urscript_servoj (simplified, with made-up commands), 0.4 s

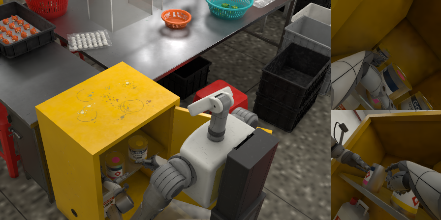R joints -9 -2 -9 69 -47 40 44, 515 -74 56, 63 52 -57, 53 24 81, 0, tips 27 85 102, 31 118 131, 5 43 71, -10 40 63. L joints 11 22 -43 64 -126 -30 -116, 596 72 96, 57 -82 -9, -82 -57 -1, 104, tips 7 24 126, 25 -125 127, 7 -125 128, -11 -126 124. Torso joints 592. Camera -510 966 1797, 49 -57 -66, -73 -68 5
right: servoj([-0.1631, -0.0429, -0.1635, 1.2014, -0.8256, 0.7018, 0.7643])
right: rq_move(255)
right: set_thumb([0.027, 0.085, 0.102])
right: set_index([0.031, 0.118, 0.131])
right: set_middle([0.005, 0.043, 0.071])
right: set_ring([-0.010, 0.040, 0.063])
left: servoj([0.1852, 0.3902, -0.7525, 1.1203, -2.1954, -0.5207, -2.0259])
left: rq_move(0)
left: set_thumb([0.007, 0.024, 0.126])
left: set_index([0.025, -0.125, 0.127])
left: set_middle([0.007, -0.125, 0.128])
left: set_ring([-0.011, -0.126, 0.124])
set_torso([0.592])

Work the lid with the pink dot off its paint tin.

right: servoj([-0.1651, -0.0413, -0.1646, 1.2056, -0.8277, 0.6986, 0.7673])
right: set_middle([0.006, 0.043, 0.069])
left: servoj([0.1910, 0.3790, -0.7433, 1.1041, -2.1897, -0.5152, -2.0338])
left: set_thumb([0.007, 0.022, 0.126])
left: set_index([0.025, -0.125, 0.128])
left: set_middle([0.007, -0.125, 0.129])
left: set_ring([-0.011, -0.125, 0.124])
